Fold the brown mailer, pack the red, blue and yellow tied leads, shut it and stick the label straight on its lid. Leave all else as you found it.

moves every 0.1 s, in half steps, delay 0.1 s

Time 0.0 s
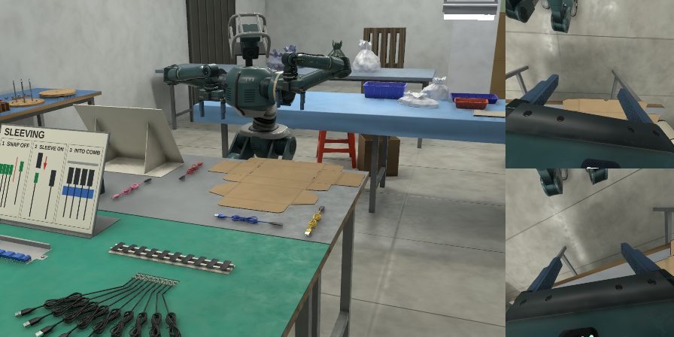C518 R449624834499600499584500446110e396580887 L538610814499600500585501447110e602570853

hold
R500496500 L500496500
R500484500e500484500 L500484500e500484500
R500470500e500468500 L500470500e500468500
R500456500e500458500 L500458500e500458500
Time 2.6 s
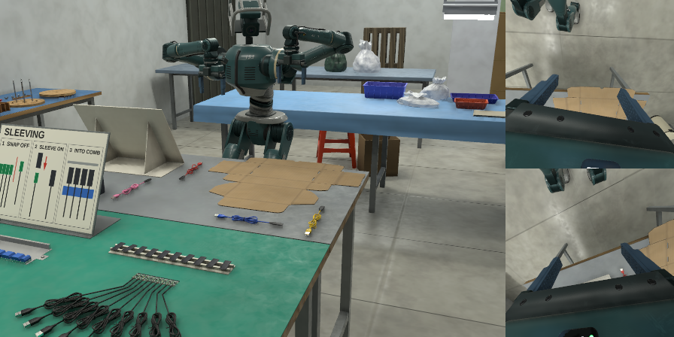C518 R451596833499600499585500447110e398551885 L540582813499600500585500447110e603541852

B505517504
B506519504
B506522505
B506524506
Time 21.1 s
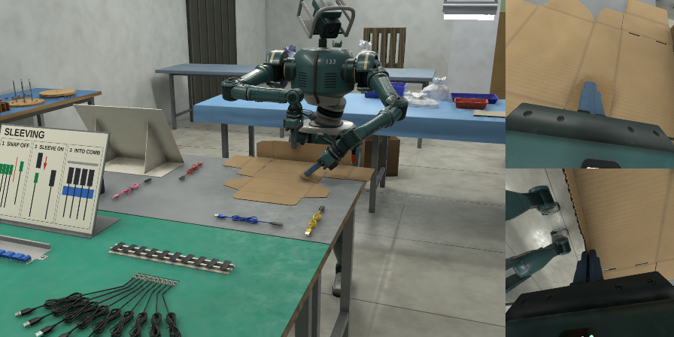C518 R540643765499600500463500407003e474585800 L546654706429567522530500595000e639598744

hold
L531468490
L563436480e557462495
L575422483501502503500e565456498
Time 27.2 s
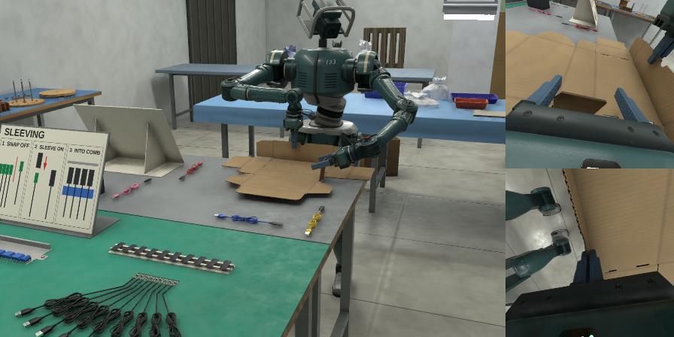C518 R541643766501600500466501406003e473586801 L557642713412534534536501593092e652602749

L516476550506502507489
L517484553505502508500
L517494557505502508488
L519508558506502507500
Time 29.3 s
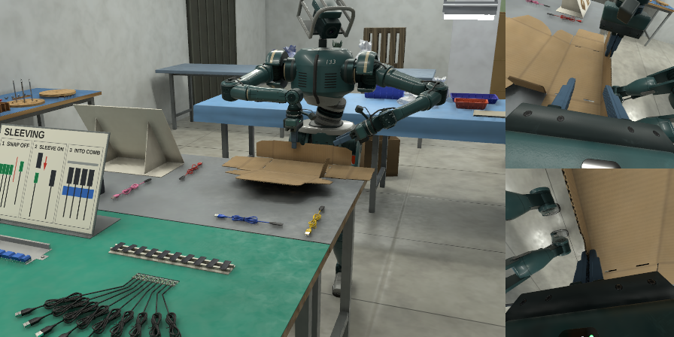C518 R540643765501600500464500407003e473585800 L581630738417548529533500594048e684587764

L563512572495498483460
L563514579495498485466
L558514573495498485500
L537510545
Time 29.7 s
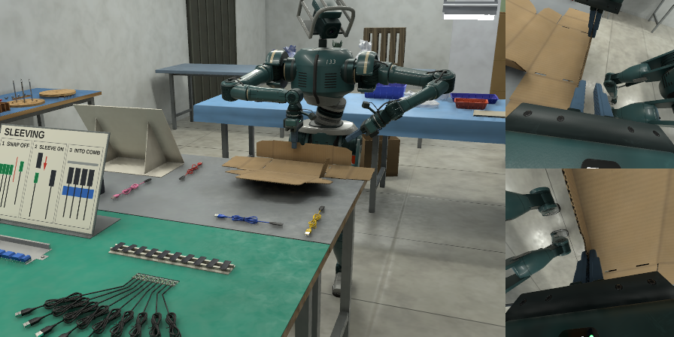C518 R540643765501600500464500407003e473585800 L595632754423559525531501595012e696578777

L512504515
hold
hold
hold
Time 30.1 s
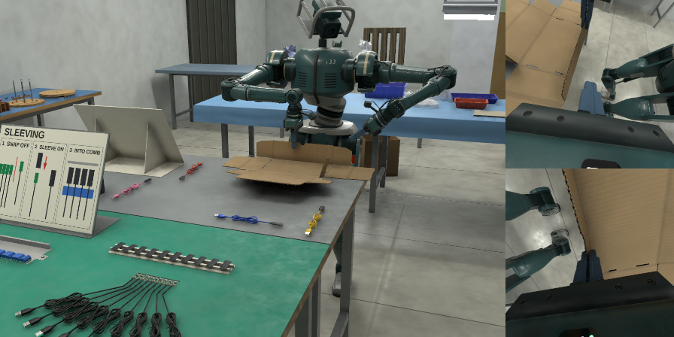C518 R540643765501600500464500407003e473585800 L598633758425561524531500595000e699574782

L489522494500502500500
L479544488500504500500
L473552486500506500500
L476550483
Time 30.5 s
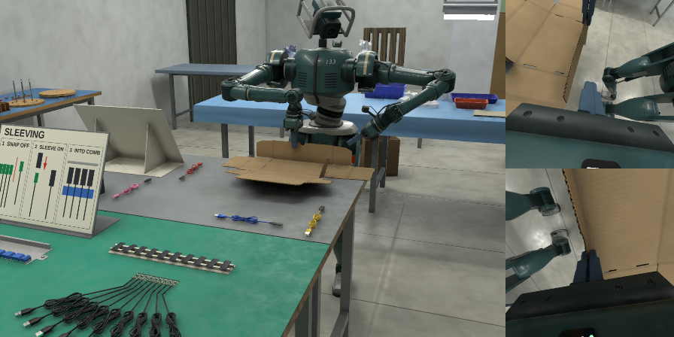C518 R540643765501600500464500407003e473585800 L594640756425561527534500594000e695579777

L488536470499502497500
L497520456
L495510451
L488510453500500500500e476514472
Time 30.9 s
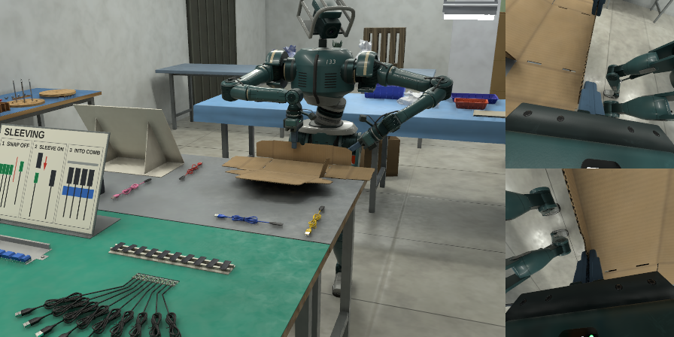C518 R540643765501600500464500407003e473585800 L592645749426562527535500594000e692583773

L477508458e473512469
L469506463
L460504475
L456502482
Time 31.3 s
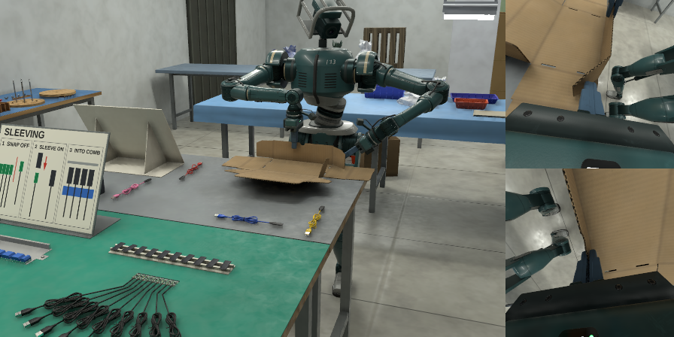C518 R540643765500600500464500407003e473586800 L586647740426562528535500594000e685588765

L452500486
L451500488
L452500493
L451500499
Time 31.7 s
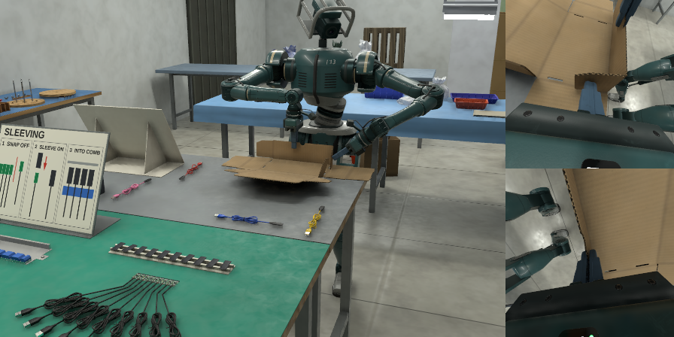C518 R540643765500600500464500407003e473586800 L575647738426562527535500594000e678591759

L457500514
L462500527
L471498538
L480498544
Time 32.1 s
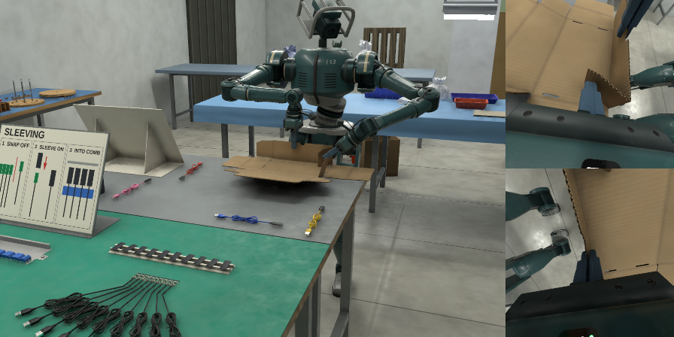C518 R540643765500600500464500407003e473586800 L568647742426562527535500594000e674592757

L487494546
L492492544
L496494528
hold
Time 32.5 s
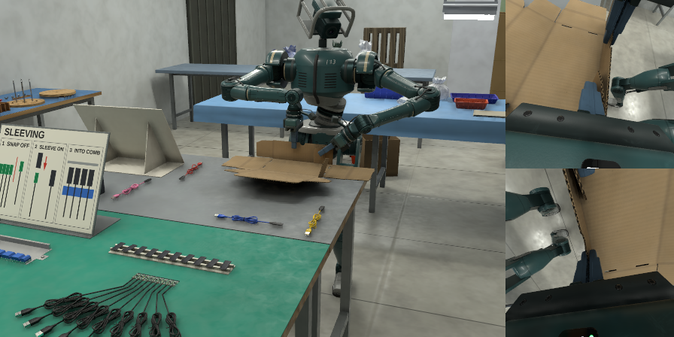C518 R540643765500600500464500407003e473586800 L565646751426562527534501594000e675592757

L499500504502502501500
hold
hold
hold
L517468483502500505500
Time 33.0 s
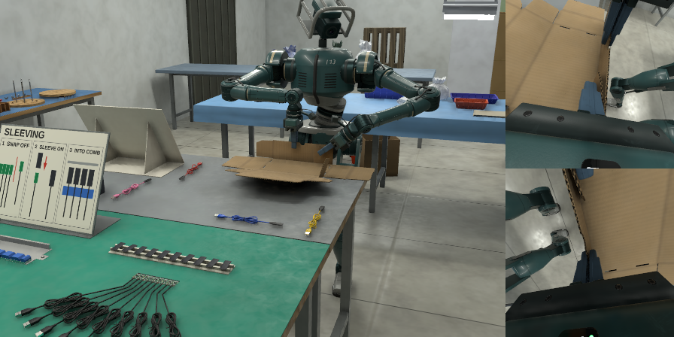C518 R540643765501600500464500407003e473585801 L565646751426562527535500594000e675592757

L535438462504500512540
L543436441505500515540
L536454430506500513540
L527470414505500515540
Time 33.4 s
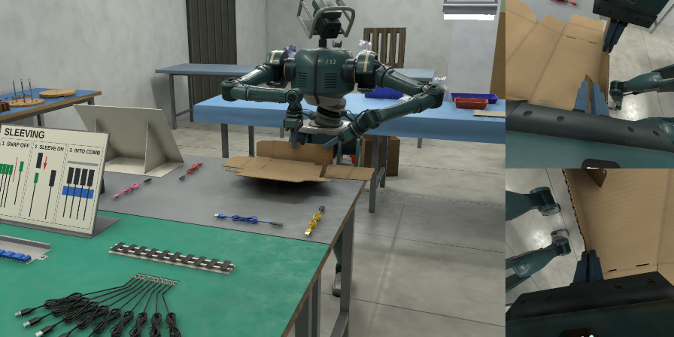C518 R541643765501600500464500407003e473586800 L571636744422556529535500594012e680589760

L519486407505500515540e478508484
Re501490496 L510500403506500513540
L495506402504500512540
L481516414504500512540
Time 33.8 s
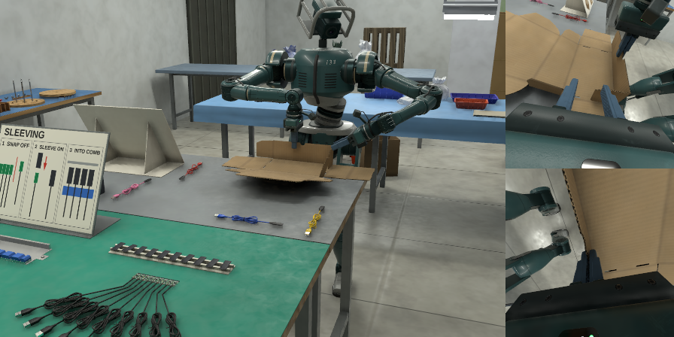C518 R540643765500600500464500407003e473584800 L575632722416545531535500594053e672592755

L468522426504500512540
L460526447503500510538
L454526468
L452526491499498502500
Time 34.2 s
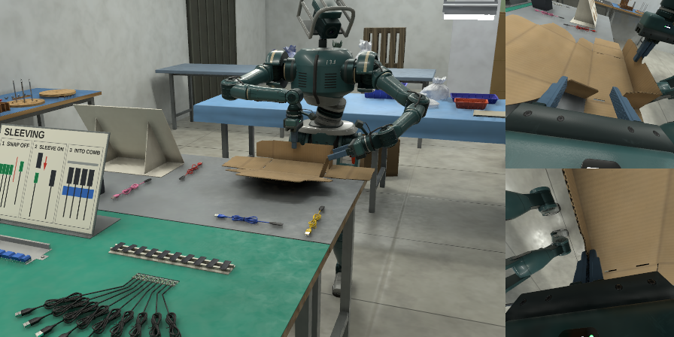C518 R540643765501600500464500407003e473584800 L568637708413536533535500594089e656599749

L453526506
L454528515
L457524518
L479510528500500500500
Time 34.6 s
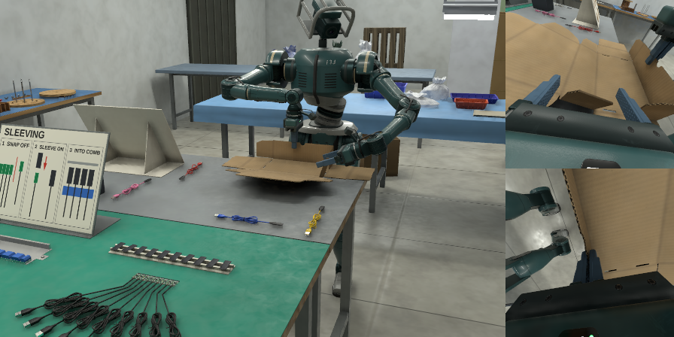C518 R540643765501600500464500407003e473584800 L559642709412536532535500594104e651602748

L503492539502500501493
L515478542503500503500
L515472540502500505485
L514476543504500508500
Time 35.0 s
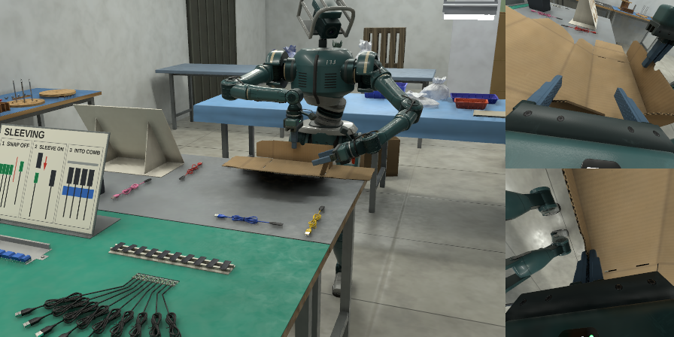C518 R540643765500600500464500407003e473584800 L558640716412535532535500594098e656602750

L517482547505502510487
L517490547505502510500
L516498549505500508489e537498522
L516506549
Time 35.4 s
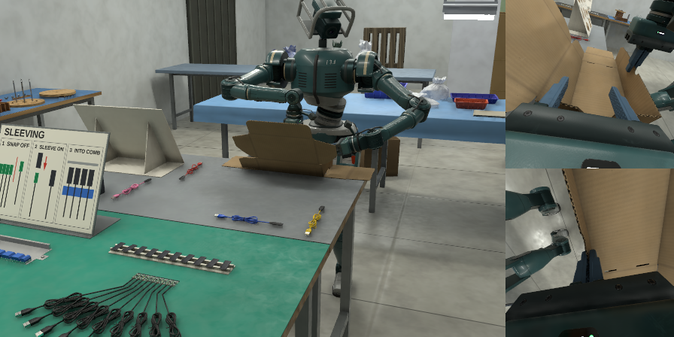C518 R540643765500600500464500407003e473584800 L561636725410528533535501594076e665602755

L517516547502500501495
L511530538
L507538528
L503534516
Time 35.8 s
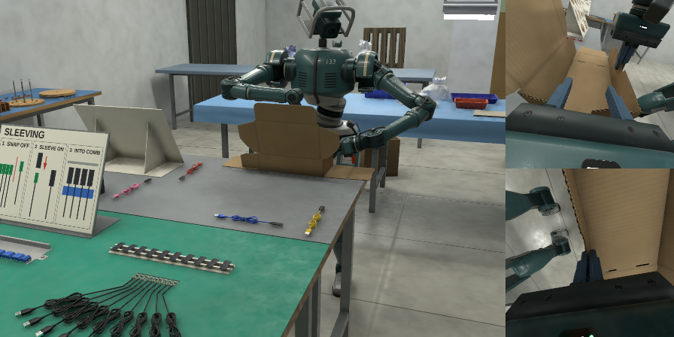C518 R540643765500600500464500407003e474584800 L564637734409526532534502594062e671602759

hold
L501528509
hold
hold
L500528513510504497493
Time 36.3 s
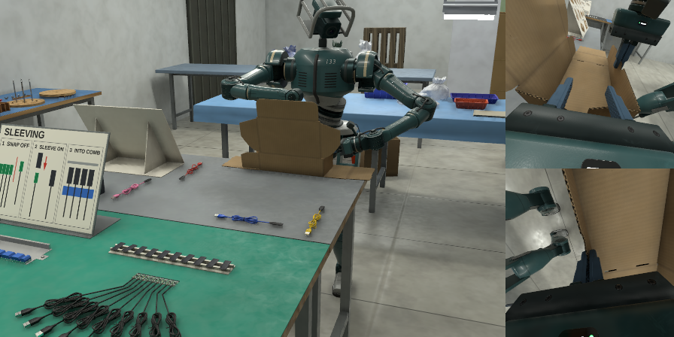C518 R540643765500600499464499407003e473584800 L564638735409526532534502594061e672602760

L498528518512504496485
L498530518515502495500
L497528514513500494488
L496528516513502494500
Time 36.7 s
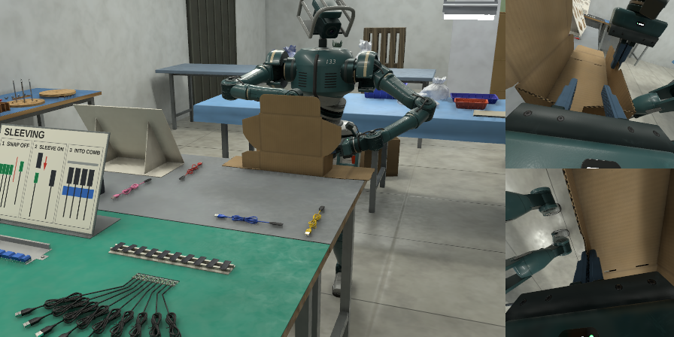C518 R540643765501600501464501407003e473584800 L564639738410526534535496594045e672603760

L495528513510502495500
hold
L498526510503500499500
hold
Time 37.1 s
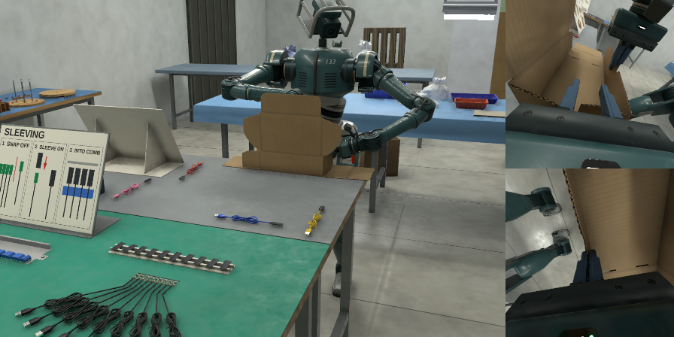C518 R541644765501600501463501407003e474584800 L563640739410526536535489593037e671603759

hold
hold
R498500499499500502523
hold
hold
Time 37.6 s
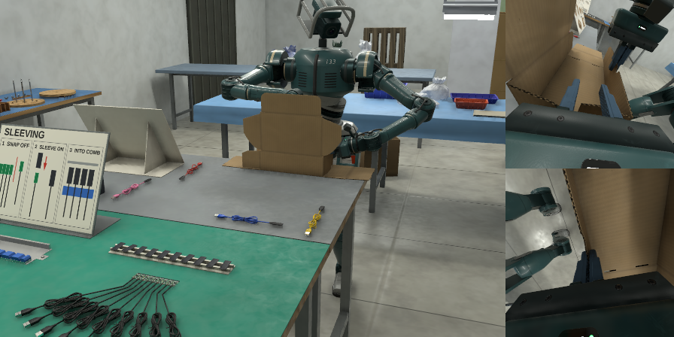C518 R540644766501600501463501407007e473584800 L562640739410525536534488593037e671603759

hold
R501500498
hold
R496484499496500492500
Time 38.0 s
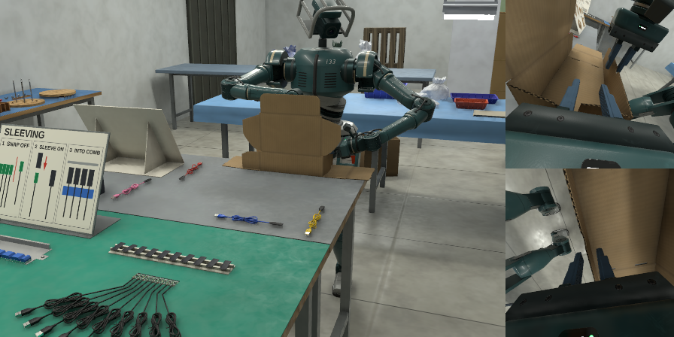C518 R540643766500600500464500407026e474584800 L562640739410525536534489593037e671603759

R490454505492500480500
R478442513489500472475
R471450521488500470500
R465466532486500467500
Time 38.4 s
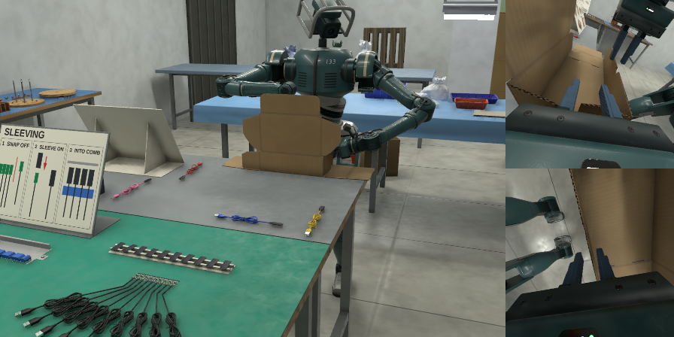C518 R538635767512599495464500407025e466583807 L562640739410525536534489593037e671603759

R458482540488500468500
R451492546488500468500
R448498549488500468500
R450504550488498468500
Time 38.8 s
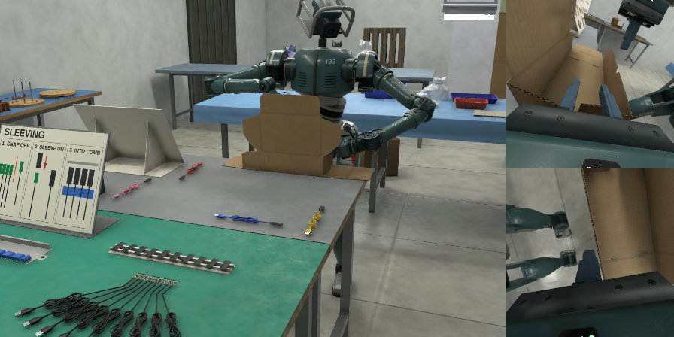C518 R529630776536592485463499407000e451584831 L562640739410525536534488593037e671603759

R452510544488498468500
R453520534489500466500
R458530523488500468500
R462544510488500468500
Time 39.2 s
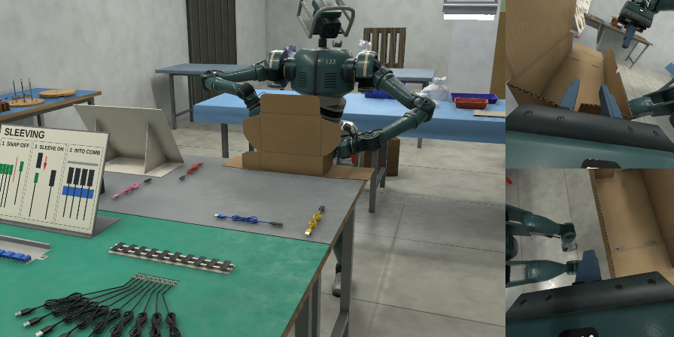C518 R518632786557579478464500407000e446583861 L562640739410525536534489593037e671603759

R468558501488500468500
R466554488489500477500
R467532475493500489500
R471514464
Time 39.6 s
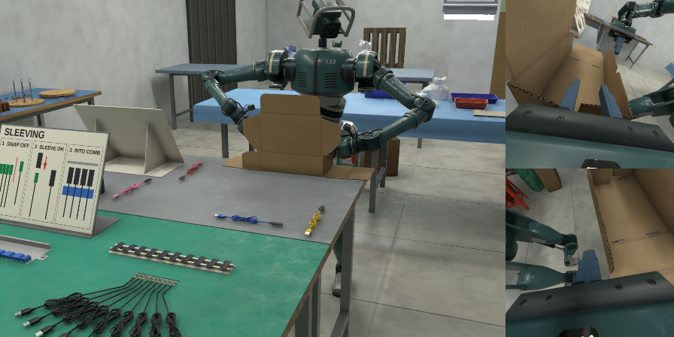C518 R510643786573563472463500407000e447584869 L562640739410525536534489593037e671603759

R477510458
R485510454
R496508454
R507506452
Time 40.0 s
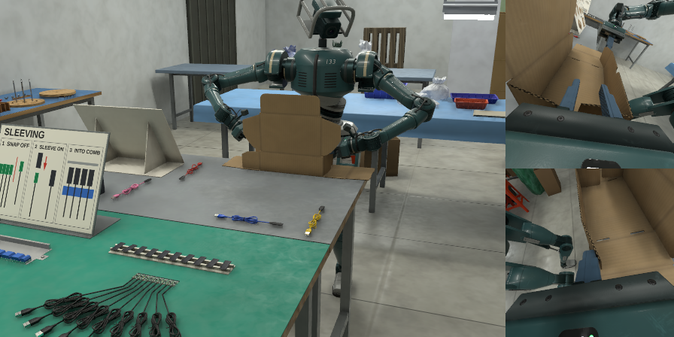C518 R505646777574561471464500407000e448590861 L562640739410525536534489593037e671603759

R519504454
R527502457e504510455
R528502459
R530500460
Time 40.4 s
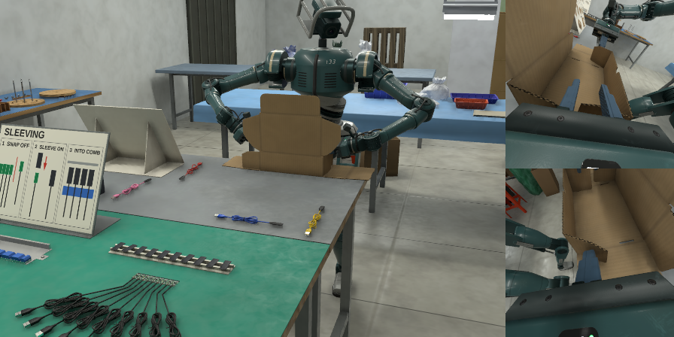C518 R509646767574562472464500407000e449593851 L562640739410525536534488593037e671603759

R533500461
R541500470
R546500485
R549500501
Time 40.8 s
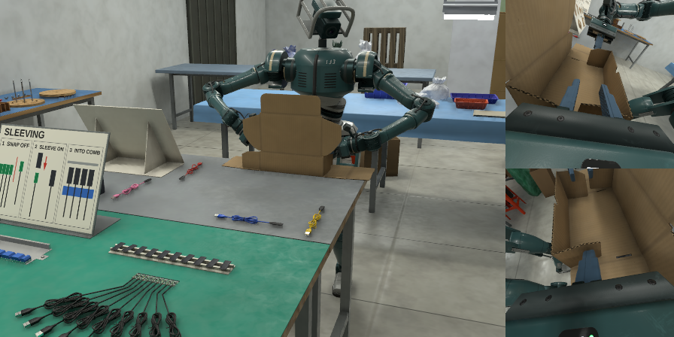C518 R515646761573561471464500407000e450595845 L562640739410525536534488593037e671603759

R545500512
R544498520
R540496525502500501500
R530494522
